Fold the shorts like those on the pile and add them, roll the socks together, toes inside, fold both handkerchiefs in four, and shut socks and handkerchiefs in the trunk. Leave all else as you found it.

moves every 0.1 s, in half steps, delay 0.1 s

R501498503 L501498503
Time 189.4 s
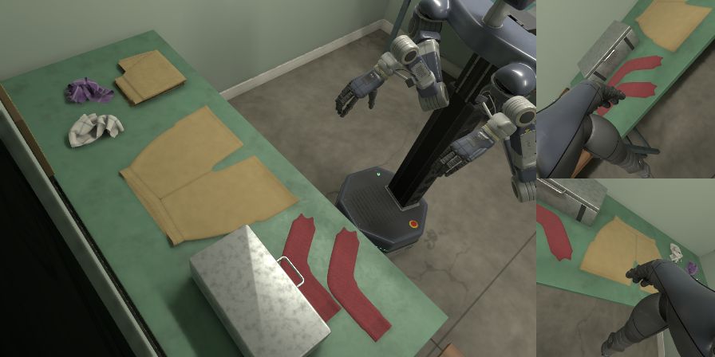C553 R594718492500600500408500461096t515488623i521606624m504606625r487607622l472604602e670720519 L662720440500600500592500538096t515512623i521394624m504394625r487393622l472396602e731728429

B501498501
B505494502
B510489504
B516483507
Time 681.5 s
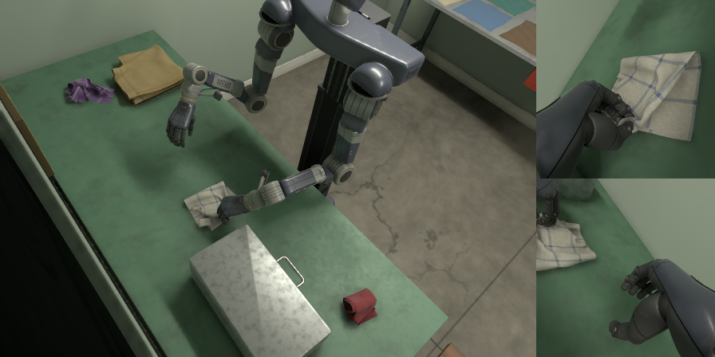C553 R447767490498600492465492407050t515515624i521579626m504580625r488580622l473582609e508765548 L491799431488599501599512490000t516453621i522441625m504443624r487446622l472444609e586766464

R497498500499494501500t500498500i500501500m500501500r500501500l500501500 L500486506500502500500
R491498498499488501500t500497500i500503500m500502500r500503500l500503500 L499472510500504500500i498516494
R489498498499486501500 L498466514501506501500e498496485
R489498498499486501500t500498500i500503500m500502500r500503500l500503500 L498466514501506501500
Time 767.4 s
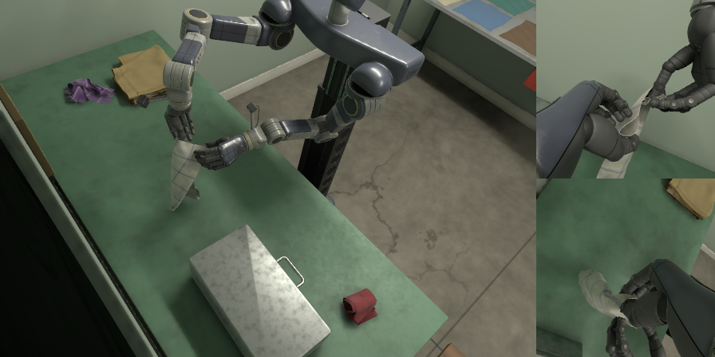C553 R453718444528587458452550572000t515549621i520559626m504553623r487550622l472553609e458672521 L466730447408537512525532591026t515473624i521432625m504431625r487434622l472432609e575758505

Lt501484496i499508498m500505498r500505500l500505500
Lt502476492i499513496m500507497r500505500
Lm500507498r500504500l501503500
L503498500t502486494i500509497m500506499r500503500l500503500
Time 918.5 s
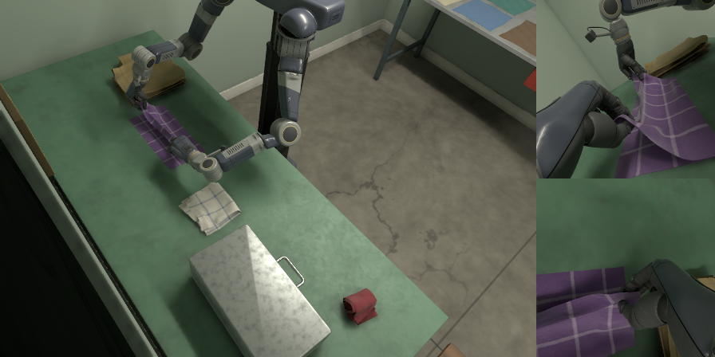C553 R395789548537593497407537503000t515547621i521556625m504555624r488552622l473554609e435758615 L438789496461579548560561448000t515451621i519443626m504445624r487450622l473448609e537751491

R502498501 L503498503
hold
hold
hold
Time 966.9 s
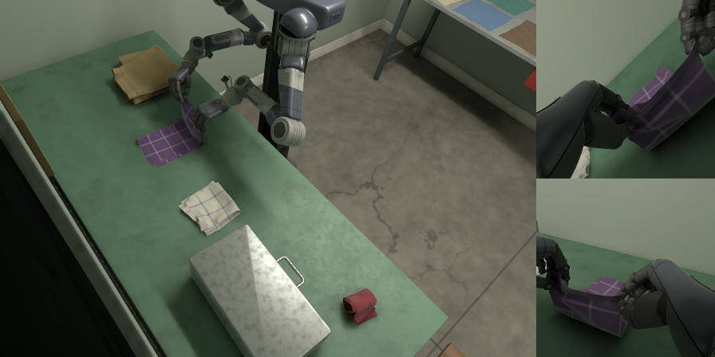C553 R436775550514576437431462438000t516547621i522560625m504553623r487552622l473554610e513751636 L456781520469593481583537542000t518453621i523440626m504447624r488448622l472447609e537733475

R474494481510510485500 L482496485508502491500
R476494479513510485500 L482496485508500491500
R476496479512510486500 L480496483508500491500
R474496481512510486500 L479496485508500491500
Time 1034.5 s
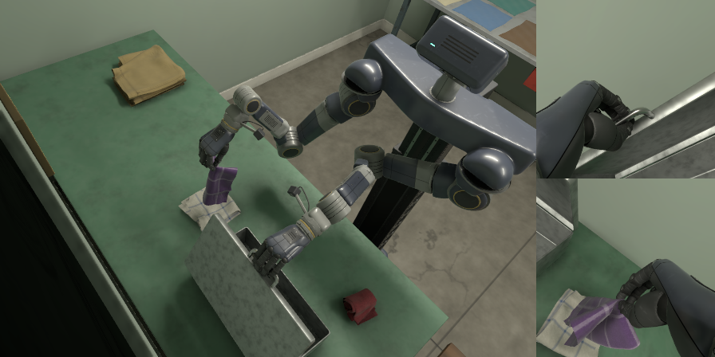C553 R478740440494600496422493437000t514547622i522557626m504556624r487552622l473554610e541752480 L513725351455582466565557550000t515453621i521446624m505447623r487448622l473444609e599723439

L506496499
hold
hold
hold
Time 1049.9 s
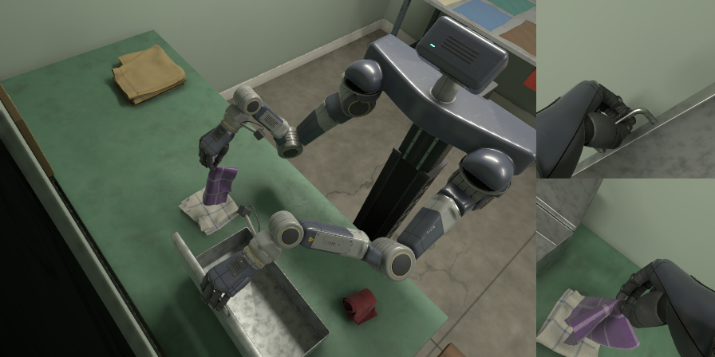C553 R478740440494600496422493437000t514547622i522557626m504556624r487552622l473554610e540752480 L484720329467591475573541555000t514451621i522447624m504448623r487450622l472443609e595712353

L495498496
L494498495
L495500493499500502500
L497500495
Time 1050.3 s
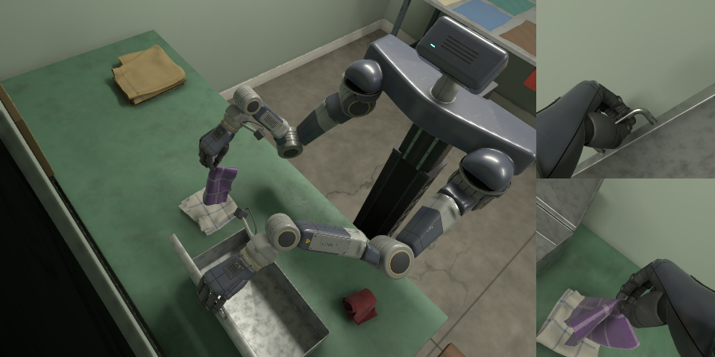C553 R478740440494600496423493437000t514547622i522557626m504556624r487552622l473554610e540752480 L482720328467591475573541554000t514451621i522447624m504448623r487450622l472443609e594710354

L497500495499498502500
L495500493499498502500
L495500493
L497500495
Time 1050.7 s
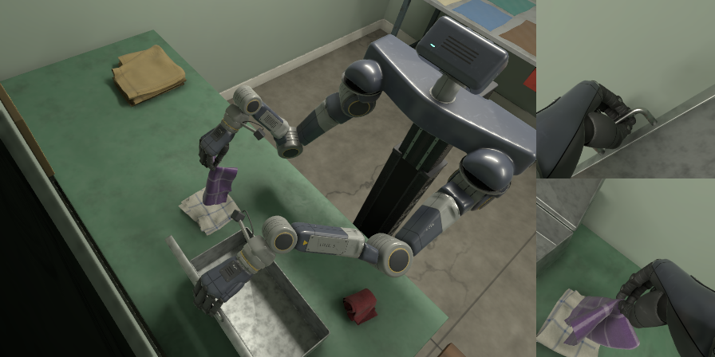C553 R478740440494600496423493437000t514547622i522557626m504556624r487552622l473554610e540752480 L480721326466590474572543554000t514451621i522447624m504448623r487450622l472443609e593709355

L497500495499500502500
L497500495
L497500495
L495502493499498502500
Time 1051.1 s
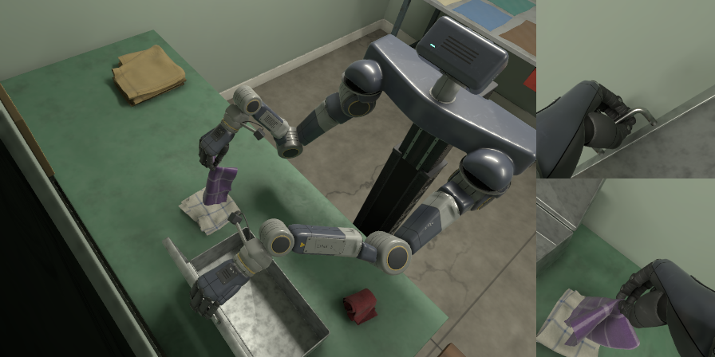C553 R478740440494600496422493437000t514547622i522557626m504556624r487552622l473554610e540752480 L478721325465590474572543554000t514451621i522447624m504448623r487450622l472443609e592708356

L495502493
L504498501500500500500
L507494504
hold
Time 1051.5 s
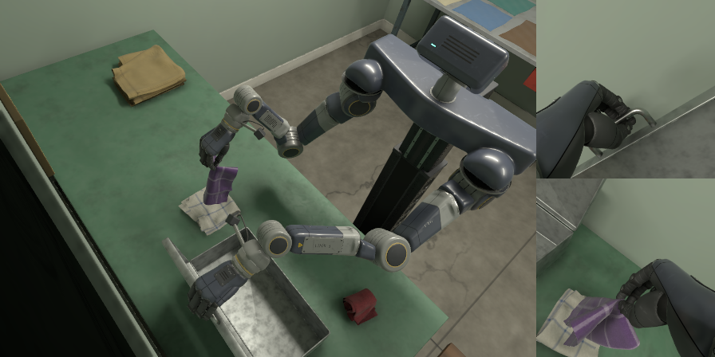C553 R478740440494600496422493437000t514547622i522557626m504556624r487552622l473554610e540752480 L478722325465590473572544554000t514451621i522447624m504448623r487450622l473444609e591708356

hold
hold
hold
hold
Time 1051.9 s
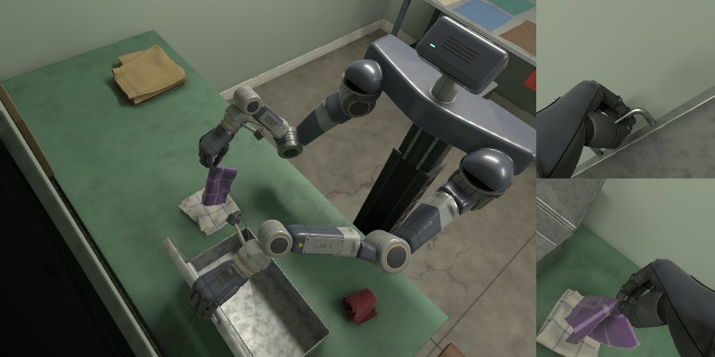C553 R478740440494600496423493437000t514547622i522557626m504556624r487552622l473554610e540752480 L478722325465590473572544554000t514451621i522447624m504448623r487450622l473444609e591708356

hold
hold
hold
hold
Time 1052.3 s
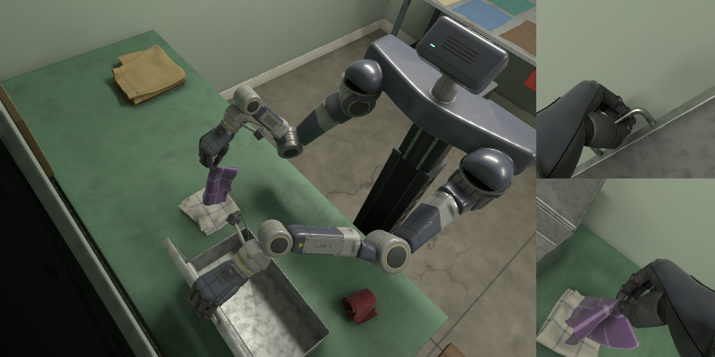C553 R478740440494600496422493437000t514547622i522557626m504556624r487552622l473554610e540752480 L478722325465590474572544554000t514451621i522447624m504448623r487450622l473444609e591708356

hold
hold
hold
hold
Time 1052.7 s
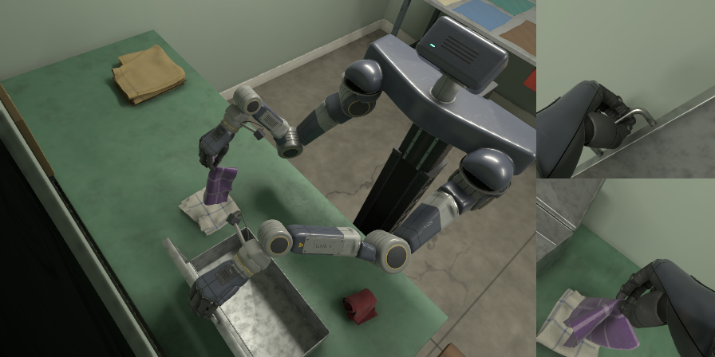C553 R478740440494600496422493437000t514547622i522557626m504556624r487552622l473554610e540752480 L478722325465590474572544554000t514451621i522447624m504448623r487450622l473444609e591708356

hold
hold
hold
hold
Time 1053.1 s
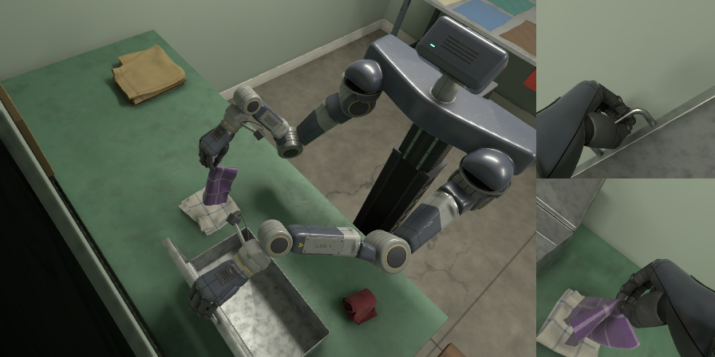C553 R478740440494600496423493437000t514547622i522557626m504556624r487552622l473554610e540752480 L478722325465590474572544554000t514451621i522447624m504448623r487450622l473444609e591708356

hold
hold
hold
hold
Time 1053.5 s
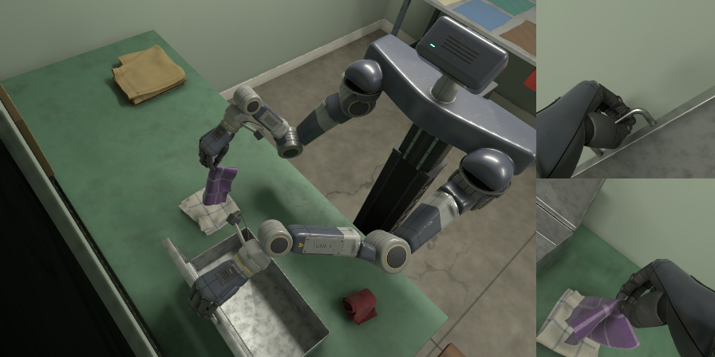C553 R478740440494600496423493437000t514547622i522557626m504556624r487552622l473554610e540752480 L478722325465590474572544554000t514451621i522447624m504448623r487450622l473444609e591708356

hold
hold
hold
hold
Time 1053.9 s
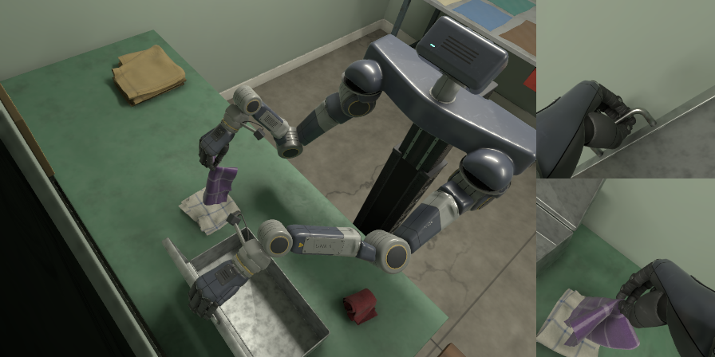C553 R478740440494600496423493437000t514547622i522557626m504556624r487552622l473554610e540752480 L478722325465590474572544554000t514451621i522447624m504448623r487450622l473444609e591708356

hold
hold
hold
hold
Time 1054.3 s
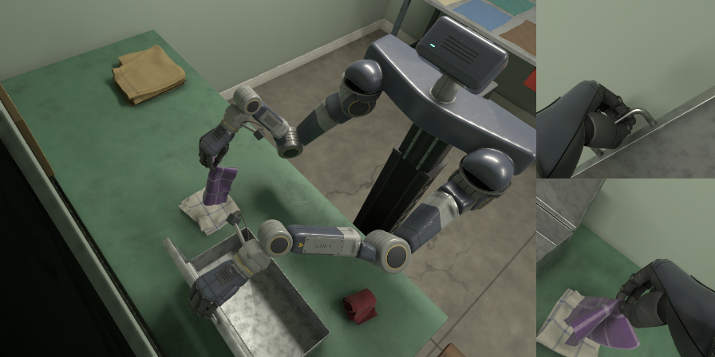C553 R478740440494600496422493437000t514547622i522557626m504556624r487552622l473554610e540752480 L478722325465590474572544554000t514451621i522447624m504448623r487450622l473444609e591708356

hold
hold
hold
hold
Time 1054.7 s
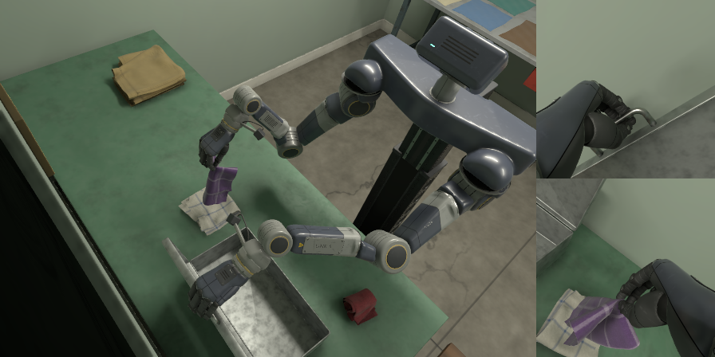C553 R478740440494600496423493437000t514547622i522557626m504556624r487552622l473554610e540752480 L478722325465590474572544554000t514451621i522447624m504448623r487450622l473444609e591708356

hold
hold
hold
hold
hold
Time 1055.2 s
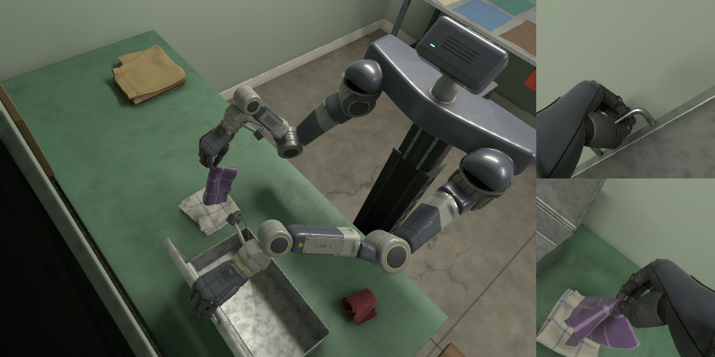C553 R478740440494600496423493437000t514547622i522557626m504556624r487552622l473554610e540752480 L478722325465590474572544554000t514451621i522447624m504448623r487450622l473444609e591708356

hold
hold
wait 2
Lt503487494i498510496m500502499r500499500
Lt502501500i499502499m500498501r500495500l499497500
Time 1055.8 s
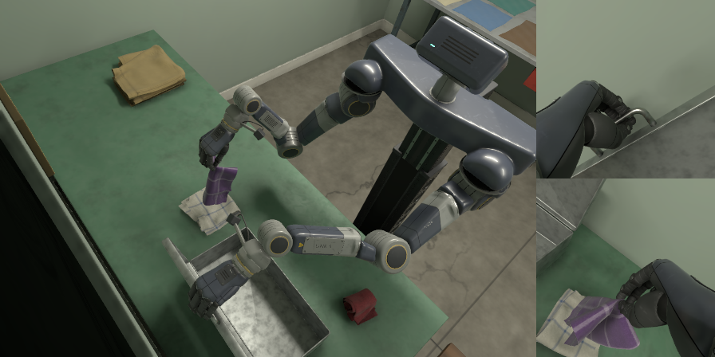C553 R478740440494600496423493437000t514547622i522557626m504556624r487552622l473554610e540752480 L478722325465590474572544554000t514451621i522447625m504448623r487450622l473444609e591708356

Lt501512503i500496501m500494502r500493500l500497500
Lt501514503i500496500r500493500l500495500
Lm500496501
Lt500509501i499496500m500497500r500496500l500496500
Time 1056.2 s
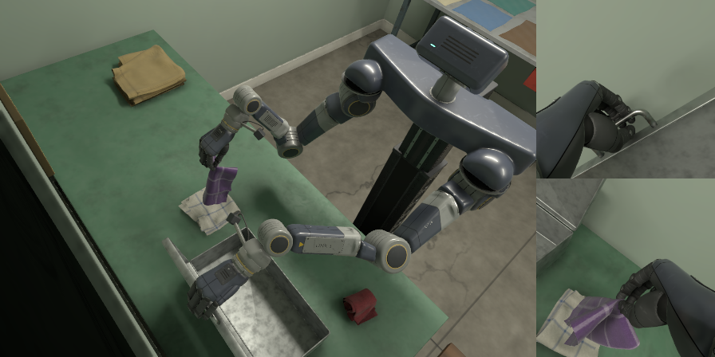C553 R478740440494600496423493437000t514547622i522557626m504556624r487552622l473554610e540752480 L478721325465590473572544554002t515460623i522443625m504443625r487442622l473440609e591708356

Lt499510502m500497500r500497500
Lt499512502i499496500m500496500r500496500l500497500
Lt499514502i500497500r500497500l500497500
Lt500515503m500498500
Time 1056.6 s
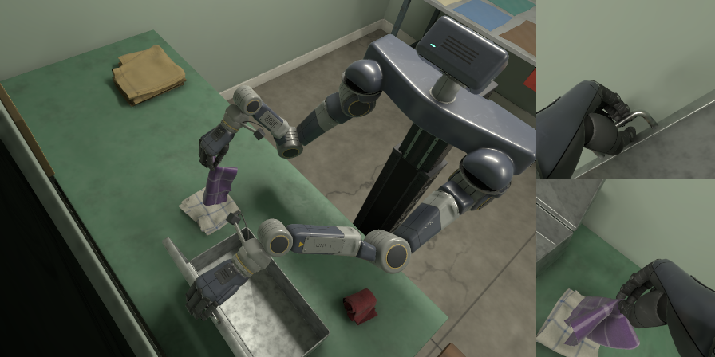C553 R478740440494600496423493437000t514547622i522557626m504556624r487552622l473554610e540752480 L477721325465590473572544554009t515462623i521439625m504439625r487438622l473436609e591708356

Lt500515503
Lt500518503i500498500m500497500r500497500l500497500
Lt500518503
Lt500521502i500496500m500496500r500496500l500496500
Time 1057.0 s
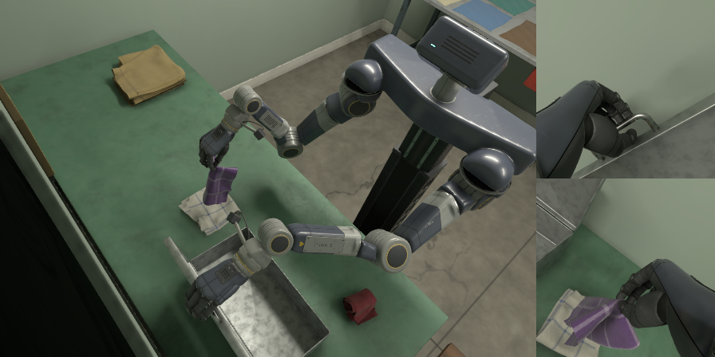C553 R478740440494600496423493437000t514547622i522557626m504556624r487552622l473554610e540752480 L478720325464589473572545554015t515466623i521436625m504436625r487435622l473433609e591708356

Lt500522502
Lt500522502
Lt500522502
Lt500522502
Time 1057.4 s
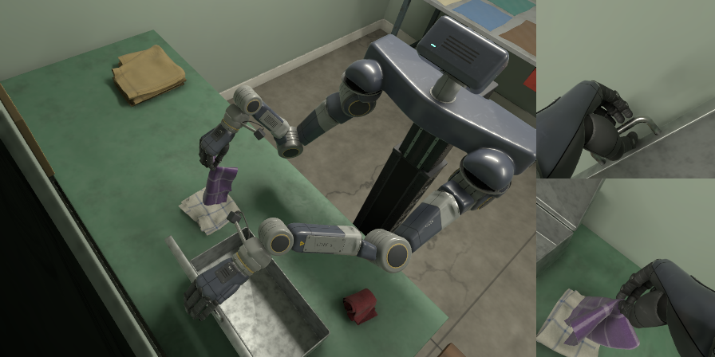C553 R478740440494600496423493437000t514547622i522557626m504556624r487552622l473554610e540752480 L478719325464589473572545553022t515470623i521433625m504433625r487432622l473430609e591707356

hold
Lt500522502
Lt500522503
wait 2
L506518499503500497500t501522502
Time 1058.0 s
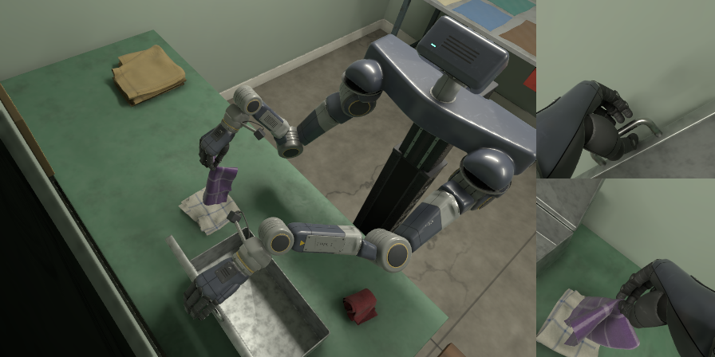C553 R478740440494600496423493437000t514547622i522557626m504556624r487552622l473554610e540752480 L477719325464589473572545553024t515472624i521433625m504433625r487432622l473430609e591707356

L504514498505500494500
L503510500505500491500
L504508501504500493500
L504510501
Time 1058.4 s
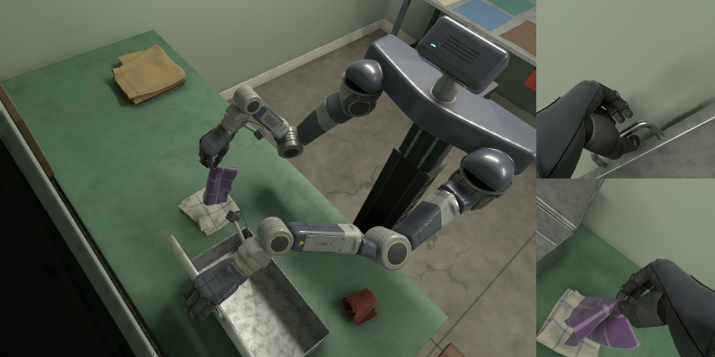C553 R478740440494600496423493437000t514547622i522557626m504556624r487552622l473554610e540752480 L477718325466591475573542554027t515475625i521433625m504433625r487432622l473430609e590705357

hold
Lt500516500
hold
Lt500515500
L506508499t501513501
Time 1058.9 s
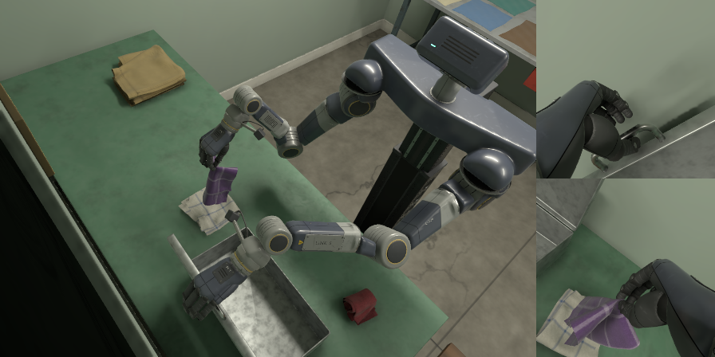C553 R478740440494600496423493437000t514547622i522557626m504556624r487552622l473554610e540752480 L477718325467591476573541554030t515478625i521433625m504433625r487432622l473430609e590704357

L504504498501498498500t501512501
L501502498t500511501
L501498498t500509501
L503496500501500498500t500508501
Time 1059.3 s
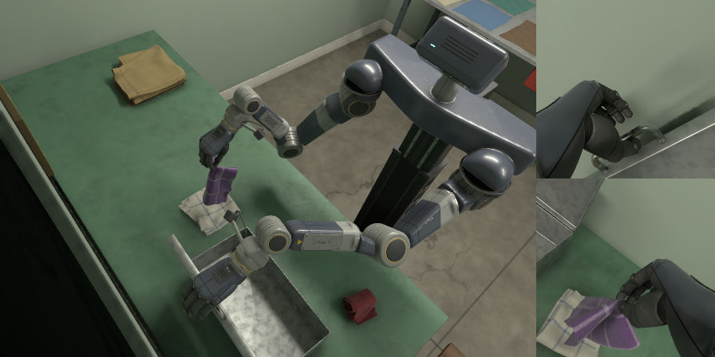C553 R478740440494600496422493437000t514547622i522557626m504556624r487552622l473554610e540752480 L477717324468591476573540555032t515480625i521433625m504433625r487432622l473430609e589703358

L503492500t500505501
L503492500t500501500
L503492497t500496500
Lt500490499
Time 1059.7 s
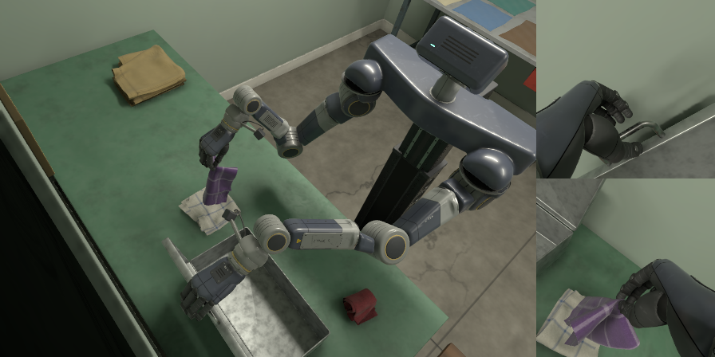C553 R478740440494600496422493437000t514547622i522557626m504556624r487552622l473554610e540752480 L476716324469592476573539555037t515485626i521433625m504433625r487432622l473430609e588701359

Lt500490499
L504496501
hold
Lt500497499
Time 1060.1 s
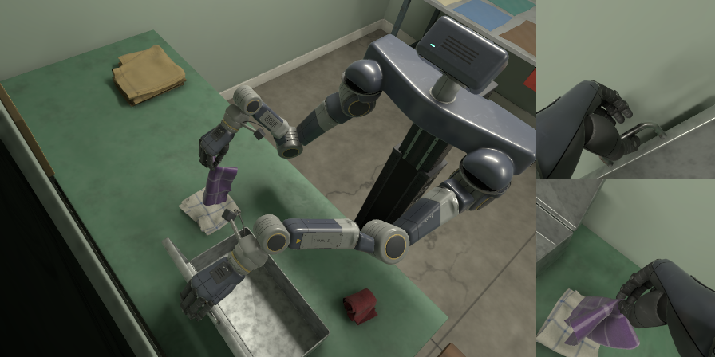C553 R478740440494600496423493437000t514547622i522557626m504556624r487552622l473554610e540752480 L476716324469592476573539555028t515476625i521433625m504433625r487432622l473430609e588701359

hold
Lt500496499
hold
Lt500495499
L509498502t500496499i500499500m500499500r500499500l500499500
L515498507499500502500
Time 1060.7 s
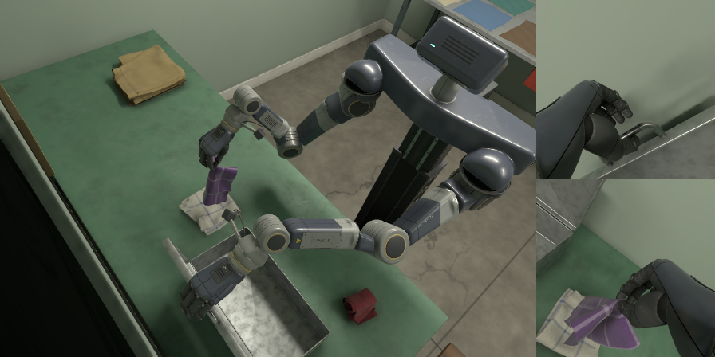C553 R478740440494600496423493437000t514547622i522557626m504556624r487552622l473554610e540752480 L476716324468592476573540555028t515476624i521433625m504433625r487432622l473430609e588701359

L519498511
L519498511
L515492507t500501500
L511484506t500502501
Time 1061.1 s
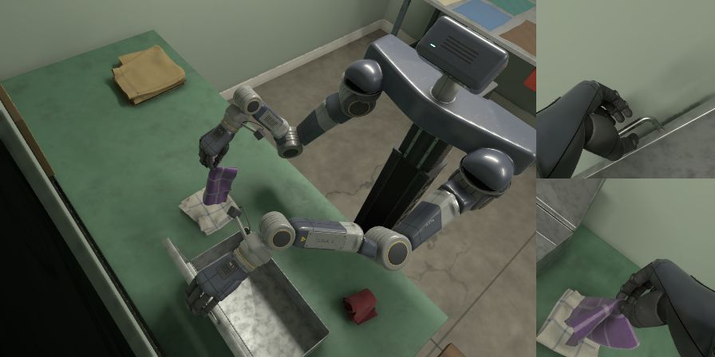C553 R478740440494600496423493437000t514547622i522557626m504556624r487552622l473554610e540752480 L479715326468591475573541555025t515472624i521432625m504432625r487431622l473429609e590704356

L509480505
L509476505500500503500
L511476506
L512480505500500500500
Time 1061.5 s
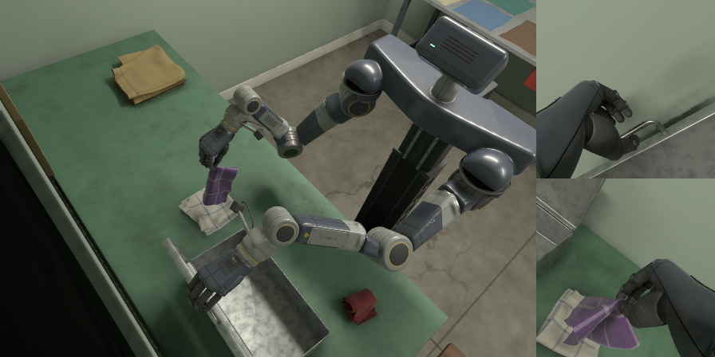C553 R478740440495600496422493437000t514547622i522557626m504556624r487552622l473554610e540752480 L480711327467591476573541555027t515474625i521432625m504432625r487431622l473429609e591704356

L512480505
L513480506
L512480507
L513482506
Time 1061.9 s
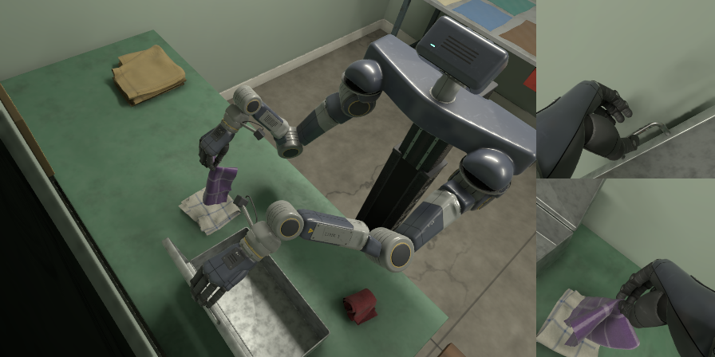C553 R478740440494600496423493437000t514547622i522557626m504556624r487552622l473554610e540752480 L482707328467591475573541555027t515474625i521432625m504432625r487431622l473429609e591703355

L512484505
hold
hold
hold
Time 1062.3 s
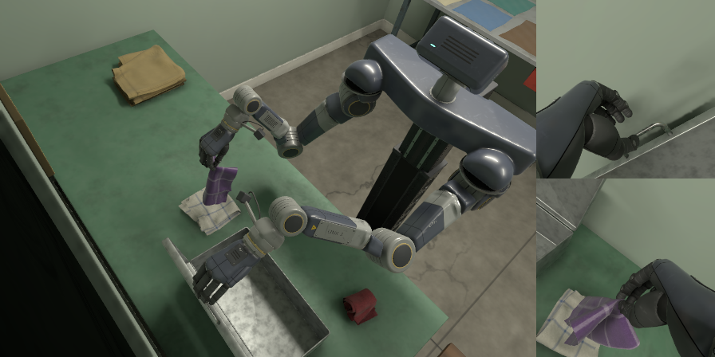C553 R478740440494600496423493437000t514547622i522557626m504556624r487552622l473554610e540752480 L483705329467591475573541555027t515474625i521432625m504432625r487431622l473429609e591703354

hold
hold
R499498494500488500500 L535502505501508498500t500503500i500498500m500497500r500498500l500498500
R496498486500478500500 L565508510502518494500t500504500i500496500m500496500r500496500l500496500
R496498483500474500500 L576512506504520493500t500504500i500496500m500496500r500496500e551540454
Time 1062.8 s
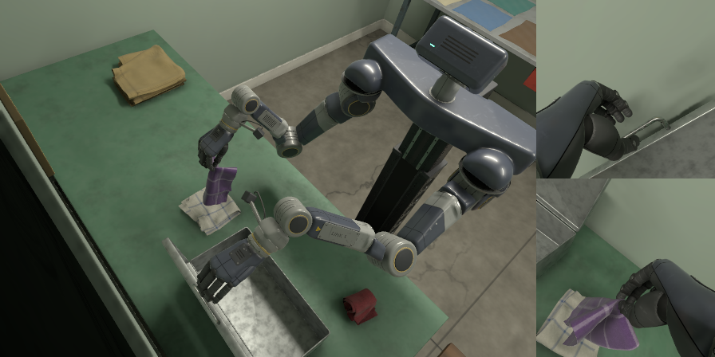C553 R477740439495600496426493433000t514547622i522557626m504556624r487552622l473554610e540751480 L488705330467592477576540552030t515476625i521431625m504430625r487430622l473428609e593705353

R497500482503472500500 L575514507504520493500t500503500i500497500m500497500r500497500l499497500
R496500483503474500500 L575516510502522491500t500503500i500497500m500497500r500497500l499497500
R496502486500474500500 L572516510502522491500t500503500i500497500m500497500r500497500l500497500
R496502486500474500500 L572516510504522493500t500504500i500496500m500496500r500496500l500496500
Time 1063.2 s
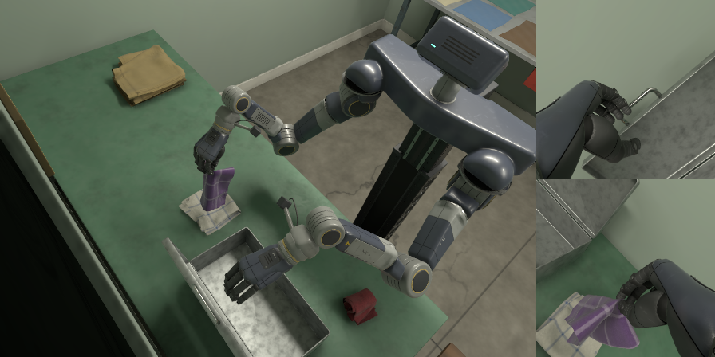C553 R475740436496600496441495419000t514547622i522557625m504556624r487552622l473554610e536749480 L503709332469594484585535540039t515480625i521426625m504426625r487426622l472424609e604714344

R497502485500474500500 L572516510505522491500
R497500482500472500500 L570518509505520491500t500504500i500496500m500496500r500496500l500496500
R497500482500472500500 L569520508502520491500
R498502483501474498500 L568522509502522491500t500505500i500496500m500496500r500496500l500496500
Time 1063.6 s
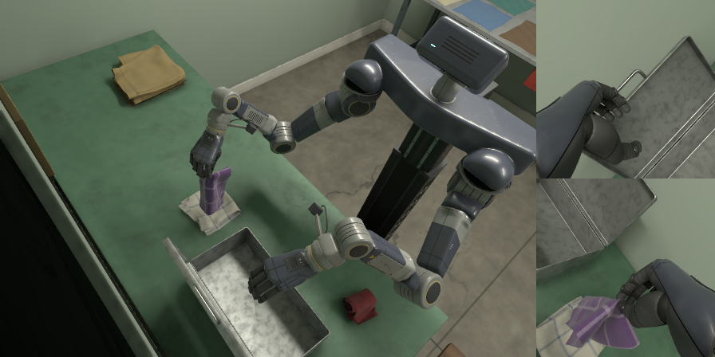C553 R474741432498600496459495409000t514547622i522557625m504556625r487552622l473554610e533746479 L518713335473596491592529527047t515484625i521422625m504421625r487421622l473419609e614721340

R499502486501474498500 L566522511504522493500
R497502485500474500500 L566522511504520493500t501505500i500496500m500496500r500496500l500496500e543524492
R497502485500474500500 L566522511504520493500e543520492
R498502483502476501500 L565524510502522491500t500504500i500496500m500496500r500496500l500496500
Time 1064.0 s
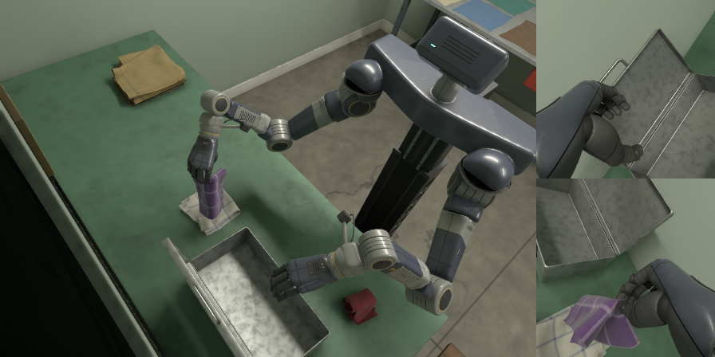C553 R473742428499600496478496402000t514547622i522557625m504556625r487552622l473554610e530742478 L532718337477597496596523512056t515489625i521418625m504417625r487417622l473415609e623728338

R500502484500478503500 L564526511501522493500i500496500r500497500l500497500
R500502484500478503500 L564526511499522494500t500503500i500496500m500497500r500496500l501500501
R500504484500478503500 L564528511499524494500t500504500i500496500m500496500r500496500l501500500
R501504483499478504500 L562530510499524494500l500498500
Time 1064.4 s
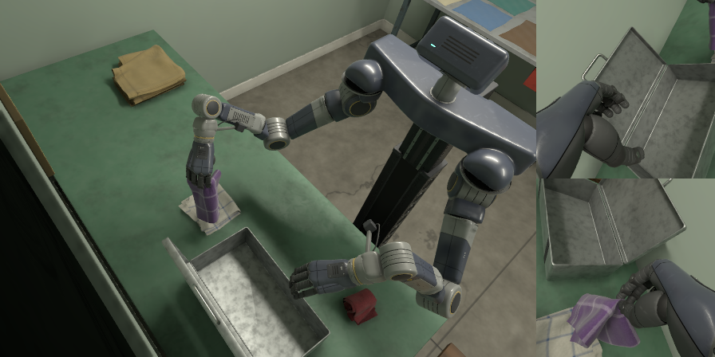C553 R472743425499600497496497400000t513547621i522557625m504556625r487552622l473554610e527739477 L546724339481598500598519496064t515493625i521413625m504414625r487413622l473411609e633734338

R501504483499480504500 L561530511499524494500t500504500i500497500m500496500r500496500l499495498
R501504483500480503500 L561532511498524496500l499494498
R501504483500480503500 L561534511498522496500t500504500i500496500m500497500r500497500l499494498
R501504483500478503500 L561536511499522494500
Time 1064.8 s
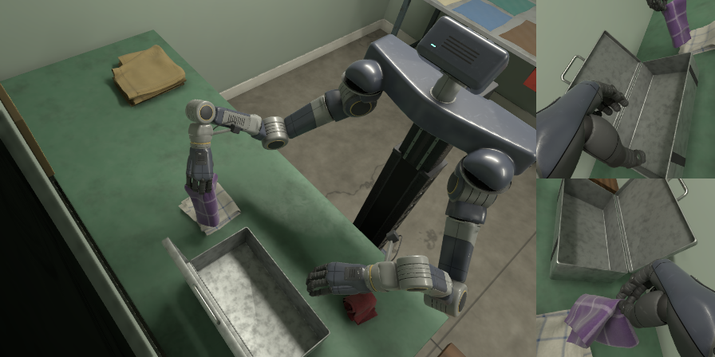C553 R472744421497600496512497401000t513547621i522557625m504556625r487552622l473554610e525736475 L559731342484599501596516478072t515497625i521410625m504409625r487408622l473410609e641740341

R503504484500478503500 L559538510498524493500t500504500i500497500m500496500r500497500l499495498
R503504484499480504500 L558538512498524493500
R501506483499480504500 L558538512499524494500t500503500i500497500m501496500r500496500l500497499
R503506481500478503500 L558542512498522496500e535522524
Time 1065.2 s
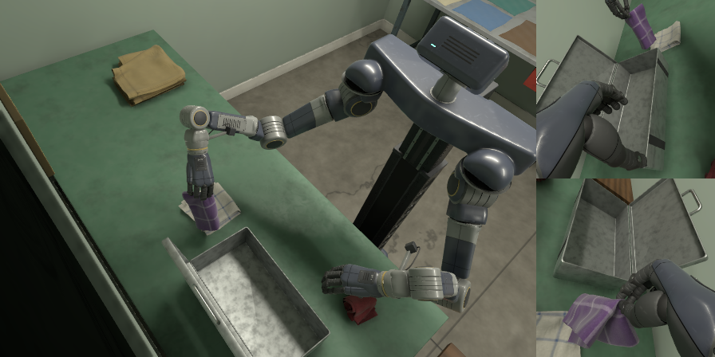C553 R472746417495600495528497404000t513547621i522557625m504557625r487552622l473554610e523733473 L572739344489599503591511461081t515501625i522406625m504405625r487405622l472405607e649746346

R504506483500478503500 L558544512498522496500t500503500i499496500m500497500r500497500l500497498e544516519
R504508483502480504500 L557544513499524494500l500498499e552506512
R504506483502480504500 L555544512499524494500t500503500i500497500m500497500r500497500l500497499e556500510
R505506481499478504500 L555544512499524494500e556498510
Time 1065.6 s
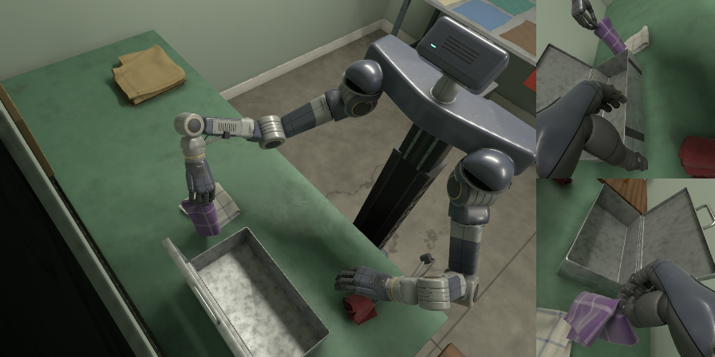C553 R472747413493600496543499410000t513547621i522557625m504557625r487552622l473554610e521730470 L584749346493600503583508445088t515505625i521402625m504402625r487402622l472401605e659750351

R504506483499478504500 L555546512498524496500t500503500i500497500m500497500r500496500l500498499e556494510
R504508483500480503500 L555548512498522496500e558492512
R506508484500482503500 L551544511498520496500m500498500e552488509
R503504490499488502500 L530526507498514496500e530490502
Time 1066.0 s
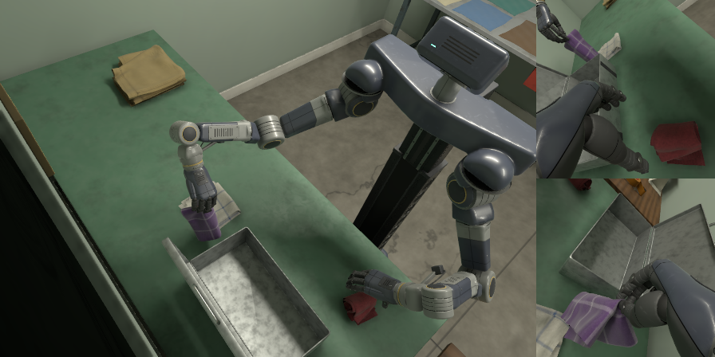C553 R473749408492600494557500418000t513547621i522557625m504557625r487552622l473554610e519726467 L596760349496600503573505432094t515508624i521398625m504399625r487398622l472399604e672750354

L510508503e508494496
R502498501500500500500
hold
hold
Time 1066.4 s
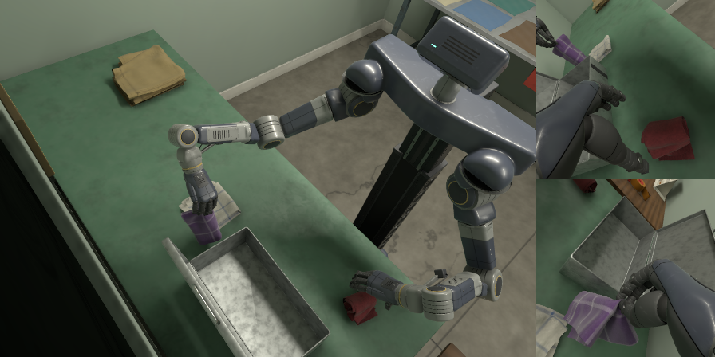C553 R473750407492599494560500420000t513548621i522557625m504557625r487552622l473554610e519725465 L599762349498600502570503428095t515508624i521398625m504398625r487398622l472399604e676749355

hold
hold
R503498503
hold
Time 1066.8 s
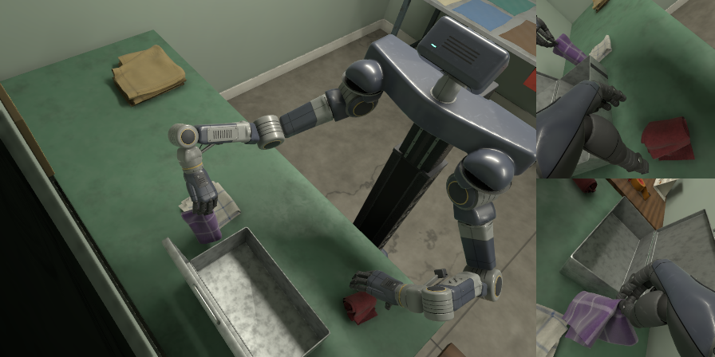C553 R473750408492599494560500420000t513548621i522557625m504557625r487552622l473554610e519725465 L599762349498600502570503428095t515508624i521398625m504398625r487398622l472399604e676749354

hold
hold
hold
hold
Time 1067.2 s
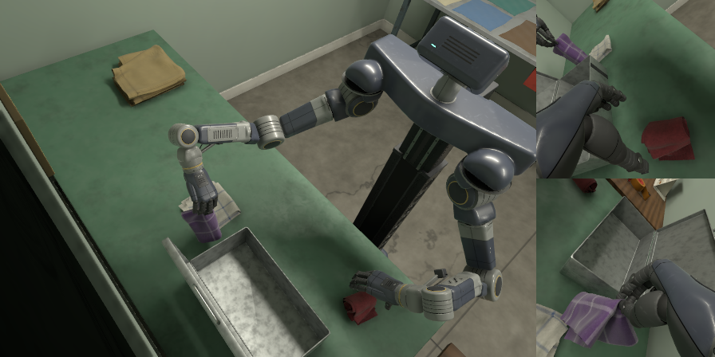C553 R473750408492599494560500420000t513548621i522557625m504557625r487552622l473554610e519725465 L599762349498600502570503428095t515508624i521398625m504398625r487398622l472399604e676749354

hold
hold
hold
hold
